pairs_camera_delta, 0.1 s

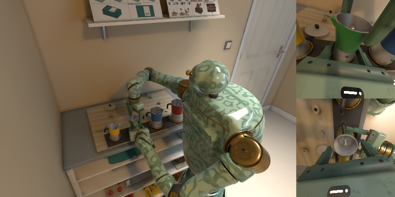R -78 116 1024, 0 84 54, 67 40 -63, 89. L -77 187 1060, -27 -22 94, 96 -16 24, 68. Base. Camera 1637, 0 -85 -53

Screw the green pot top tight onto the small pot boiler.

R: position x=+0 y=+6 z=+4 rotation rx=+0.0 ry=-18.5 rz=-11.7 | L: position x=-1 y=+1 z=+0 rotation rx=-0.2 ry=-0.1 rz=+0.0 grip=-15
